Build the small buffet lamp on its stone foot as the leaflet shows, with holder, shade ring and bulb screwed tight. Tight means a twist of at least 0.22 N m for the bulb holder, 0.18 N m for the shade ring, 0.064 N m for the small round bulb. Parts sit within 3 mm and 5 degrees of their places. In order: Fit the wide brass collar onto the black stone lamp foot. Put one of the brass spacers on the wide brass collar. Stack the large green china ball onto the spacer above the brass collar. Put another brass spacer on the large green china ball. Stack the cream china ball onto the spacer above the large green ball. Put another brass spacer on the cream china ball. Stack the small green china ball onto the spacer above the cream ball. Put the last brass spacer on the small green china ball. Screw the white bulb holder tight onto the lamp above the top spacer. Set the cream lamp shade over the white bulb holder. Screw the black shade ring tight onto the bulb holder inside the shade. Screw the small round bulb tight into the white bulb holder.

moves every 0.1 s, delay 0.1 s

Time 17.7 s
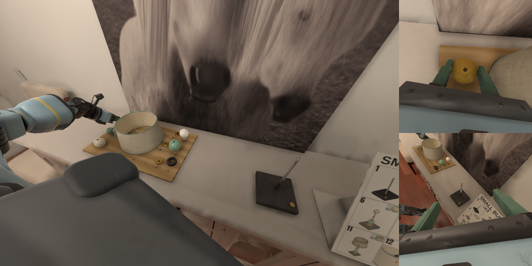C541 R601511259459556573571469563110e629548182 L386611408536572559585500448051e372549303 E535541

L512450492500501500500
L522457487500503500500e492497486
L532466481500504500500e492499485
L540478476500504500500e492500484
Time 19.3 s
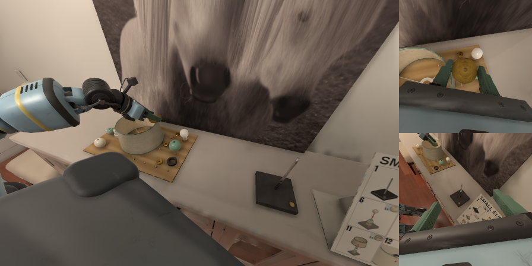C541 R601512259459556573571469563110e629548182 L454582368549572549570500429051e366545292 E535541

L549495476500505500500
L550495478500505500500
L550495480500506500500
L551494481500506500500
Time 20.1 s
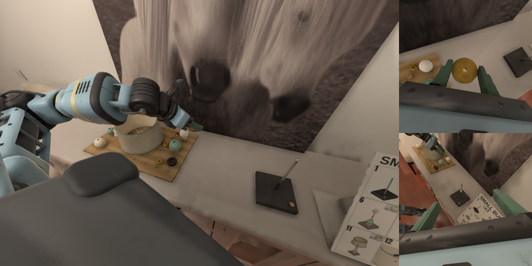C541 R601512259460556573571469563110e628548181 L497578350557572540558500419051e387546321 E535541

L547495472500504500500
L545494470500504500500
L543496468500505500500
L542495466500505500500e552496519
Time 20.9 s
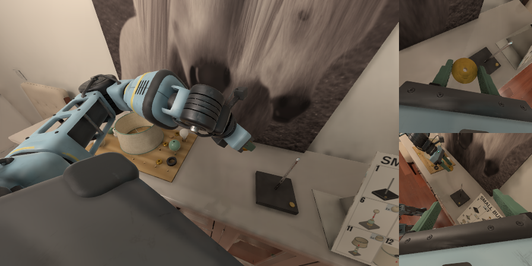C541 R601511259460556573571469563110e629548182 L536573322561572532546500411051e431543341 E535541

L540496467500505500500e553495498
L537494473500505499500e545494495
L532495479500504499500
L524496485
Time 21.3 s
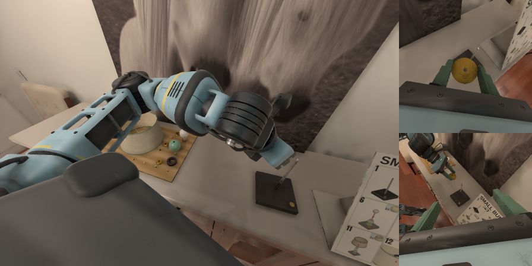C541 R601511259459556573571470563110e628548182 L552571309564572528540500408051e454540340 E535541

L515496491500502500500
L507498496
hold
hold
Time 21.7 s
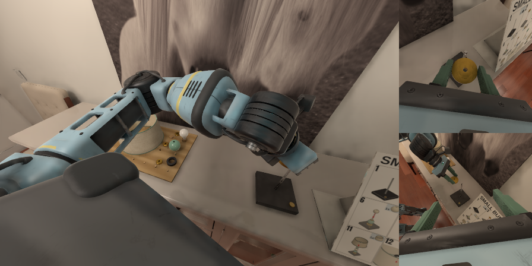C541 R601511259459556573571469563110e628548182 L558570305564572526538500407051e462539339 E535541

L508500504
L516501508
L521502510
L521502510
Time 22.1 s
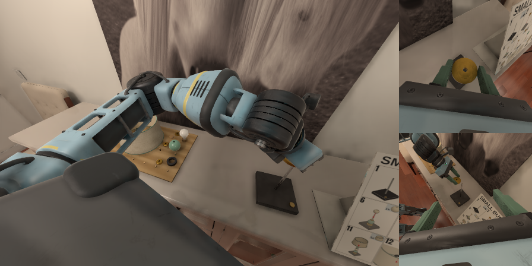C541 R601511259460556573571469563110e628548182 L563570308564572526538500407051e464539338 E535541

L517503508
L511504505
L505503502
hold
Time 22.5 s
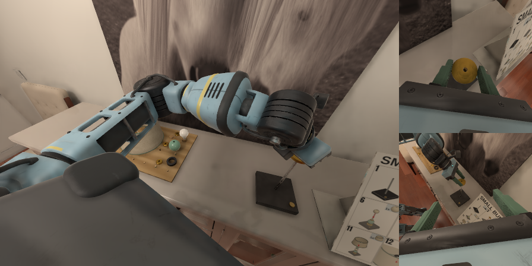C541 R601511259459556573571469563110e628548182 L569572311564572526538500407051e468541337 E535541

hold
L500500500
L501502500
L502504501
L502505501
L502505500e501499500
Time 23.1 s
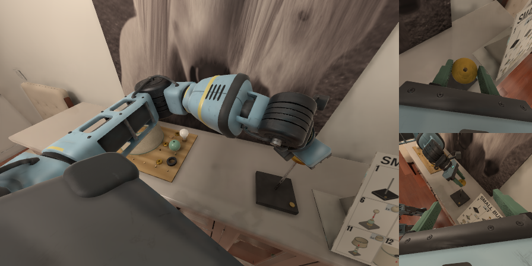C541 R601511259459556573571469563110e628548182 L570573311564572526538500407051e469542337 E535541

L500505500
L498504500
L499504500
L501505500
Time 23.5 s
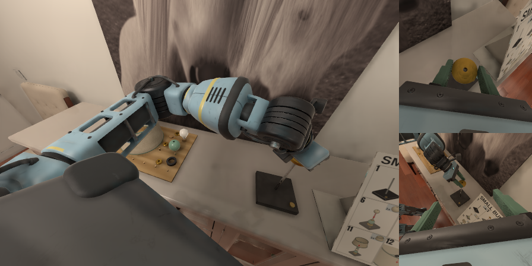C541 R601511259459556573571469563110e628548182 L570575311564572526538500407051e469542337 E535541

L501506500
L501505500
L500503500
hold
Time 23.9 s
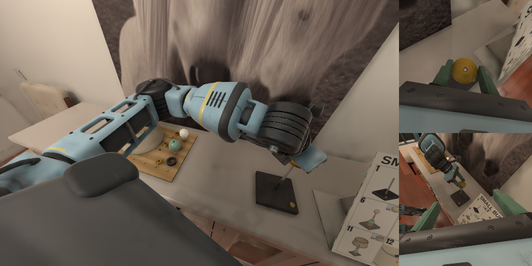C541 R601511259459556573571469563110e628548182 L570577311564572526538500407051e469543337 E535541

hold
L500500500
hold
L500507500
L500517500
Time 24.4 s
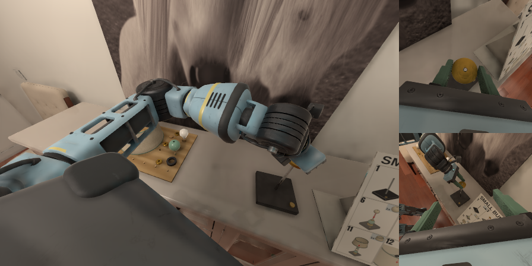C541 R601511259459556573571469563110e628548182 L570577311564572526538500407051e469543337 E535541

L500527500
L500534500
L500538501e499521499
L500539501e498520498
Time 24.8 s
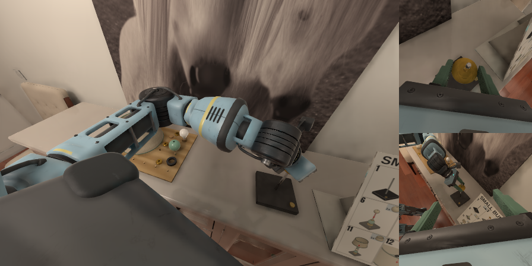C541 R601511259459556573571469563110e628548182 L570588311564572526538500407051e469550337 E535541

L500539501e499521497
L501539501e499523497
L500536501e499522497
L500531501e499518497
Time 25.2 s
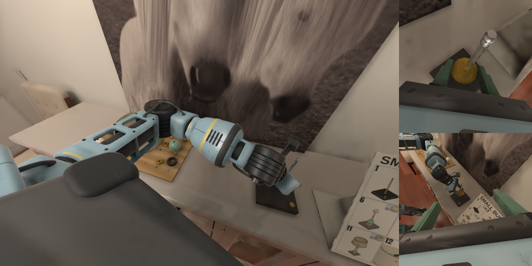C541 R601511259460556573571469563110e629548182 L570606311564572526538500407052e469560336 E535541

L501524501e500513497
L500518501e500510497
L500510501
hold
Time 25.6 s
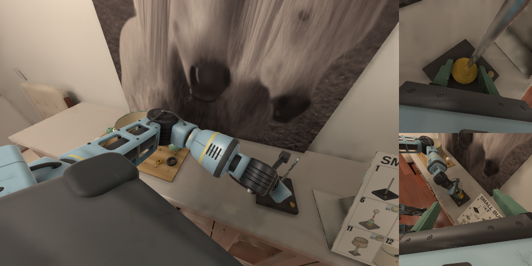C541 R601511259459556573571469563110e629548182 L570616311564572526537500407051e468566335 E535541

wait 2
L501500501
L501502501
L501504502
L501506502500499500500
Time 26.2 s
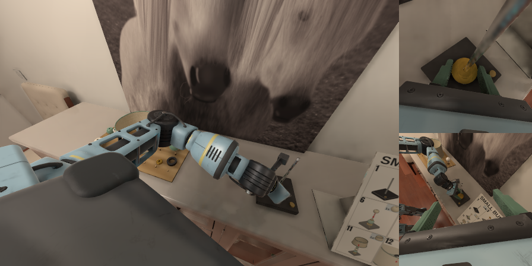C541 R601511259460556573571469563110e629548182 L570618311564572526537500407051e468567335 E535541

L501505502
L501504501
L501500501500500500500
hold
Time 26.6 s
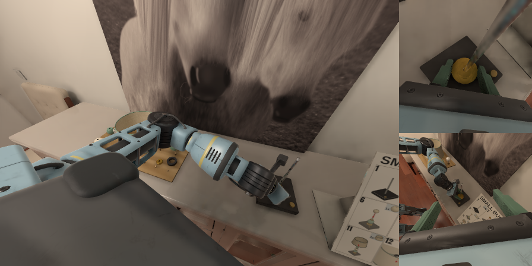C541 R601511259460556573571469563110e629548182 L570619311565572526538500407051e468568334 E535541

hold
hold
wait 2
L501500501501500500516
hold
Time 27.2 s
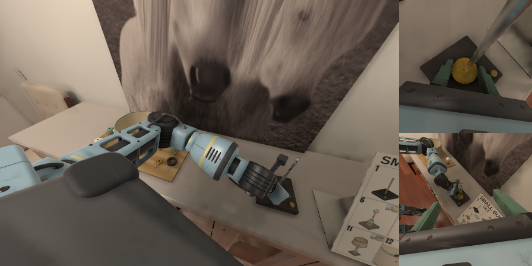C541 R601511259460556573571469563110e629548182 L570619311564572526538500407052e468568334 E535541

L501501501500500500500
L500500500
hold
hold
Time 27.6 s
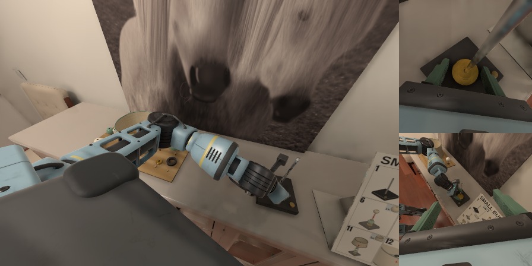C541 R601511259459556573571469563110e628548182 L570619311564572526538500407067e468568334 E535541

hold
L492491496
L484480493
L480466492
L479456493500499500500e489474509
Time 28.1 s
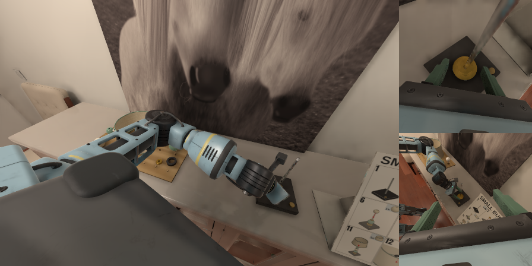C541 R601511259459556573571470563110e628548182 L567615310564572527538500407067e466566335 E535541

L484450496500498500500e493468508
L489446500500497500500e496467506
L488446502500496501500e496468504
L483447505500494501500e492468504
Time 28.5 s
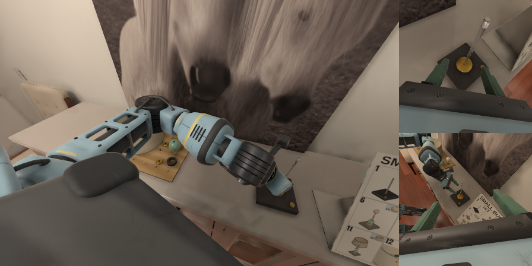C541 R601511259459556573571469563110e628548182 L560594308564571528540500409067e462554338 E535541

L472455509500490500500e485472504
L462466513500487500500e478479504
L457479519500484500500e473486504
L456490523500481500500e472492503
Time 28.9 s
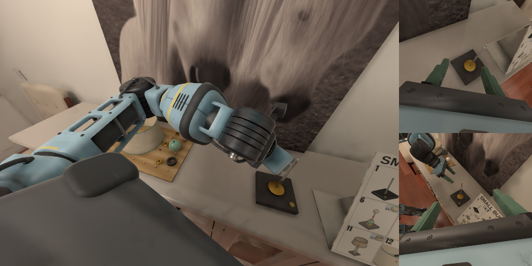C541 R601511259459556573571470563110e628548182 L548574312559572537553500415067e456542340 E535541

L459498527499480500500e473497502
L463500531500480500500e474498501
L465502534500480500500
L465499536500481500500
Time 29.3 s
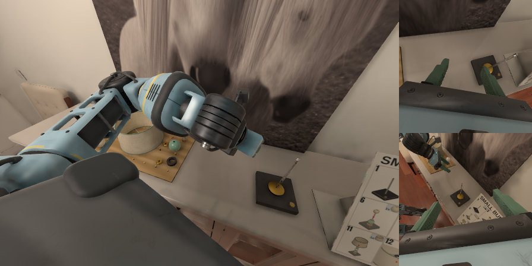C541 R601511259459556573571470563110e629548182 L530572323546572552575500433067e443540341 E535541

L462501537500481500500
L459500537500481500500
L456500536500481500500e463499494
L453500535500482500500
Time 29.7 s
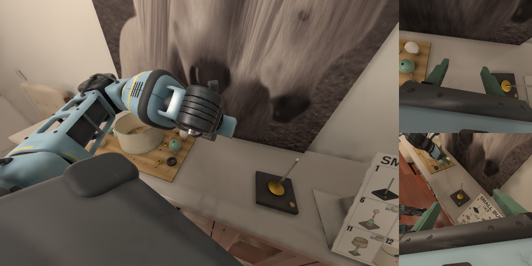C541 R601511259459556573571469563110e628548182 L513572339530572563590500457067e429542340 E535541

L451500533500483500500
L449501530500484500500
L449500527500485500500
L447500524500485501500
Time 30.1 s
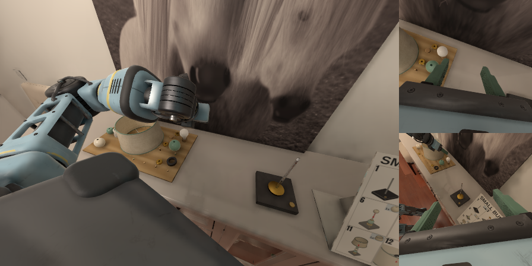C541 R601511259459556573571469563110e628548182 L492572353513572568598499482067e411543335 E535541

L446500521500486501500
L444500518500486500500
L443500515500486500500
L443501512500486500500
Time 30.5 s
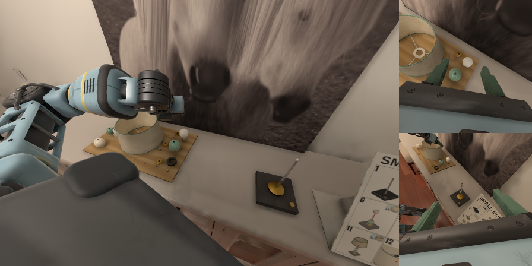C541 R601511259459556573571469563110e628548182 L469572363498572569600500503067e393544326 E535541

L443500508500486500500
L443500504500486500500
L442501500500486500500
L442501497500485500500e473503465
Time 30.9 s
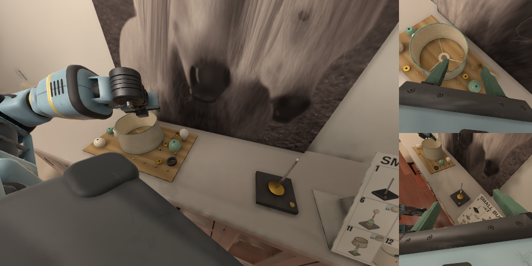C541 R601511259459556573571469563110e628548182 L443572366483572567597500524067e378544312 E535541

L442500494500484500500e476504464
L443501490500484500500e479503463
L443504487500483500500e481502462
L446510484500482500496e484504464
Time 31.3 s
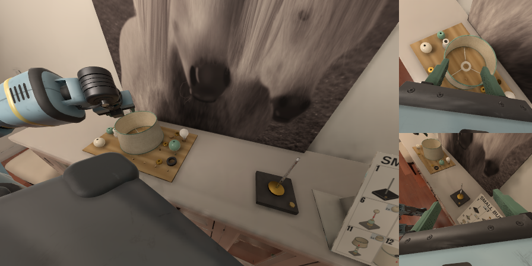C541 R601511259459556573571469563110e628548182 L418572364469572562589499546067e367545295 E535541

L452521486500484500500
L460534488499486501493
L473546492499490501500
L485552494500493500495
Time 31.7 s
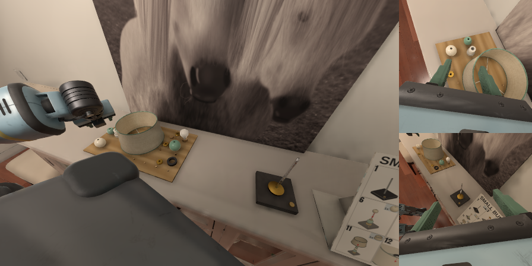C541 R601512259459556573571469563110e629548182 L397582358454572552575500566056e362546281 E535541

L493554493500496500500e500500500
L497553491500498500500e501502504
L497547493e502502506
L496539497500499500500
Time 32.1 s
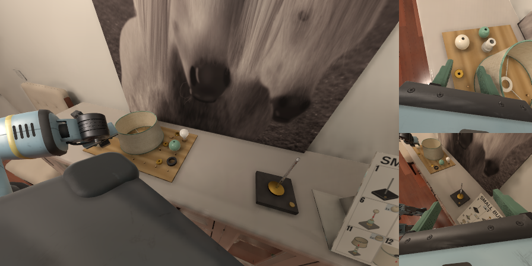C541 R601511259459556572571470563110e628548182 L392604354450572549570500571051e361546280 E535541

L497529500
L498519502500500499497
L498510501
L500502501500500500500
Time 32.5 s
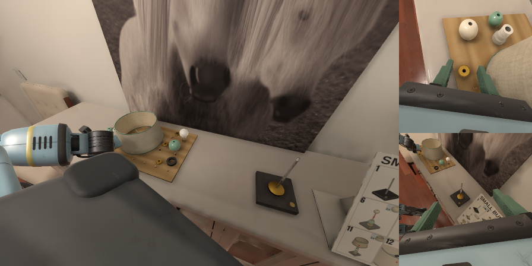C541 R601511259459556573571469563110e628548182 L391617353450572548570500572048e363545284 E535541

hold
L500500500
hold
hold
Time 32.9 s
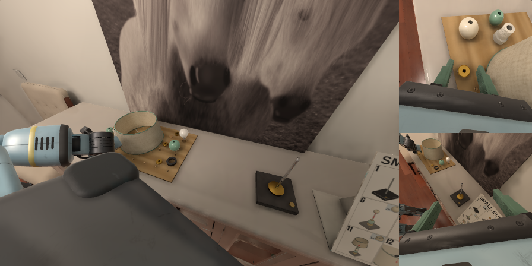C541 R601511259459556573571469563110e628548182 L390618354450572548570500572048e363545284 E535541

hold
L500501500
L500503501
L500505502
L500506502
L500505501
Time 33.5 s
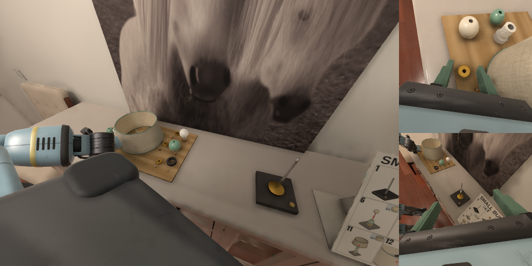C541 R601511259459556573571469563110e628548182 L390619354450572548570500572048e363546285 E535541

L500505500
L500505500
L500505500
L500505500
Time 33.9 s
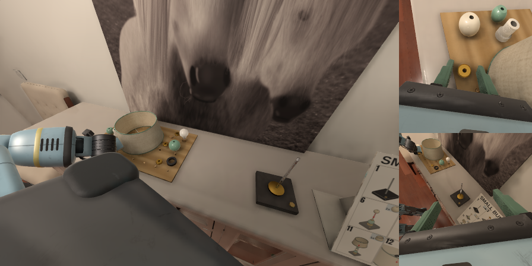C541 R601511259459556573571469563110e628548182 L390622354450572548570500572048e363546286 E535541

L500506500
L500500500
hold
hold
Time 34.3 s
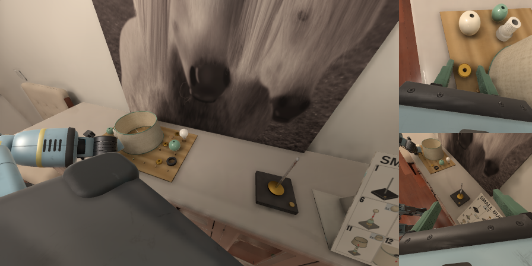C541 R601511259459556573571469563110e628548182 L390622354450572548570500572048e364546288 E535541

hold
hold
hold
hold
L500499500500500500460
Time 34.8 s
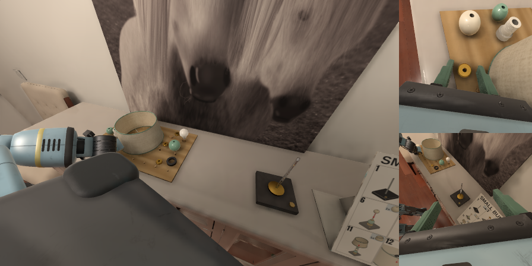C541 R601511259459556573571469563110e628548182 L390622354450572548570500572048e364546287 E535541

L500499500500500500460
L500500500500500500460
L500500500
hold
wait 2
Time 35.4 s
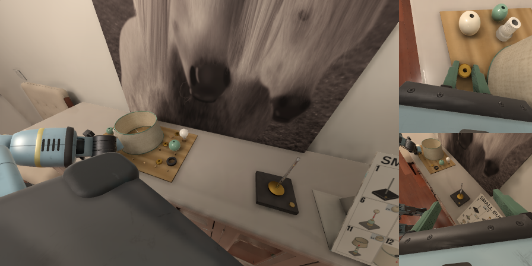C541 R601511259459556573571469563110e628548182 L390622354450572548570500572028e364546287 E535541

hold
L499488500
L500474500
L501461502
L502453504500501500500
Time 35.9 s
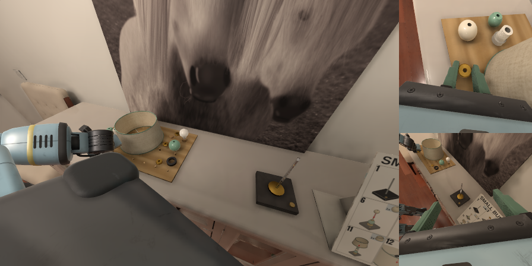C541 R601511259459556573571469563110e629548182 L390615354450572548570500572028e363545284 E535541

L506449505500503500500e496501487
L511449507500505500500e499503495
L523456511500509500500e502503507
L536466515501513501500
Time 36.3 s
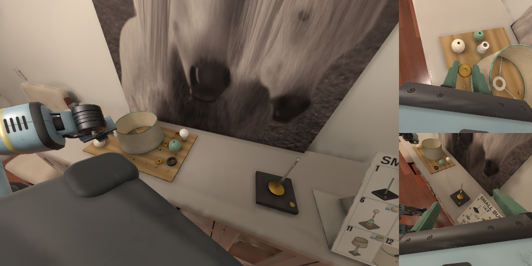C541 R601511259459556573571469563110e629548182 L394593357453572551574500568028e361545279 E535541

L546479517501516501500
L552490518500517500500
L554495516500517500500
L555495513500516500500
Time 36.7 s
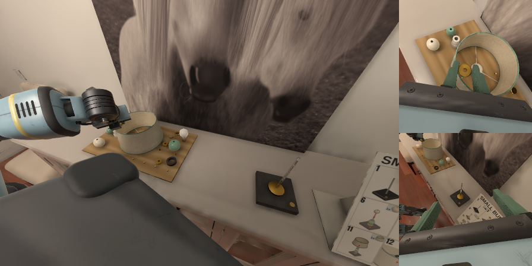C541 R601511259459556573571469563110e628548182 L415585364466572561588500548028e365545291 E535541

L556495509500516500500
L556496505500515500500
L556496501500514500500
L556496499501513500500
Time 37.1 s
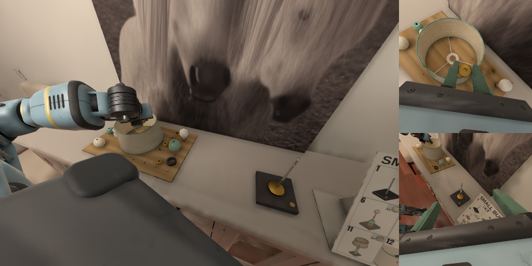C541 R601511259460556573571469563110e628548182 L439583368481572567596501527028e374545307 E535541

L556496495501513499500
L555496492500513500500e530497530
L554496489500513500500
L554495486500513500500
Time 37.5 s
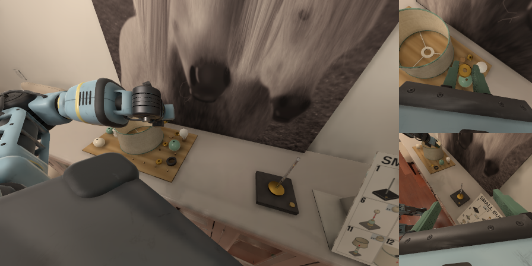C541 R601511259460556573571469563110e629548182 L464581365495572570600500507028e387546321 E535541

L553497482499514500500
L552496480500514500500
L551496477500514500500
L550496474500514500500e540495517
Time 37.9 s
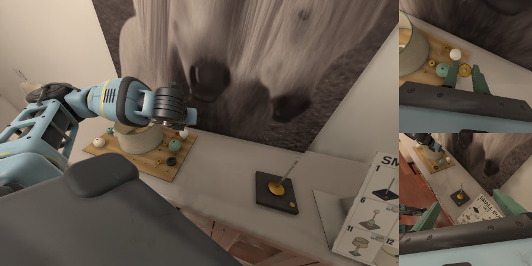C541 R601511259460556573571469563110e628548182 L487580357509572569599500486028e404545332 E535541

L548496472500514500500e540494514
L548495469500516500500e540495512
L546495466500517500500e539497510
L544495464500517499500e538496507
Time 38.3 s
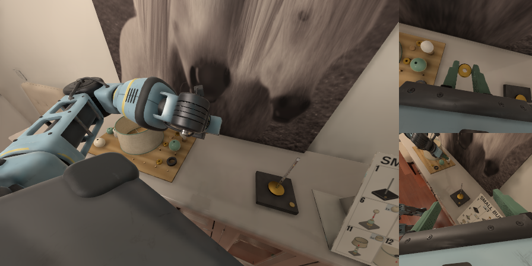C541 R601511259460556573571469563110e628548182 L508578345524572565594501465028e422543339 E535541

L541494463500518499500
L539494463500519500500
L536495464500519500500
L534495466500519500500e527495500
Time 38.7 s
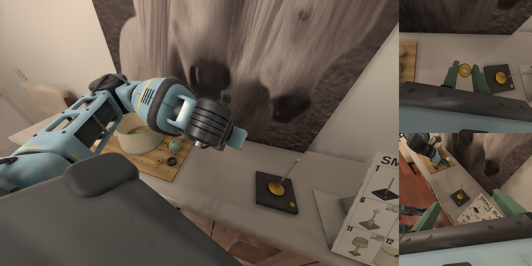C541 R601511259459556573571469563110e628548182 L526575329541572556580500441028e438542341 E535541

L534495469500518500500e526494499
L536494472500518500500e526496498
L541494475500519500500e527498497
L545495479500518500500e528499496
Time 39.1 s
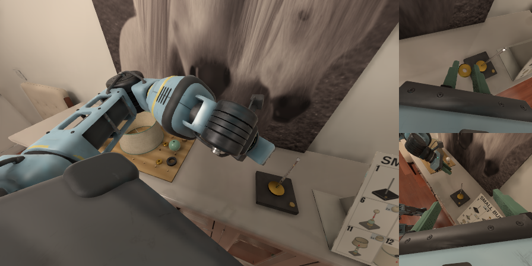C541 R601511259460556573571469563110e628548182 L541573316555572543561501421028e450540341 E535541

L543495483500516500500
L537495487500513500500
L527496491499509499500
L518496495499506499500
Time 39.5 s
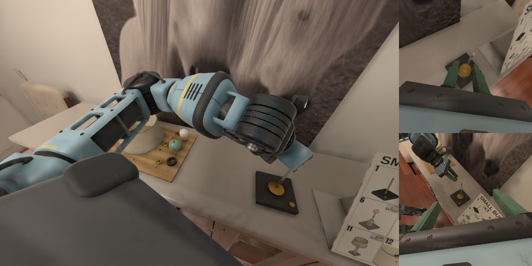C541 R601511259459556573571469563110e628548182 L559571309562572530542501409028e462540339 E535541

L509498498500504500500
hold
hold
hold
L509501504
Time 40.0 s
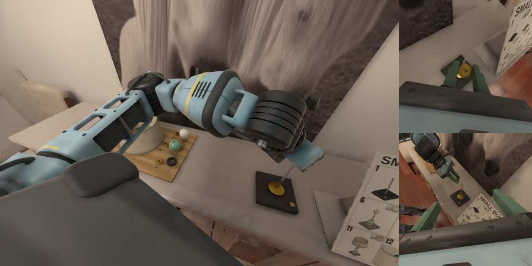C541 R601511259459556573571469563110e628548182 L562571308564572526538500407028e465540338 E535541

L518502508
L518504507
L513505505
L506504503
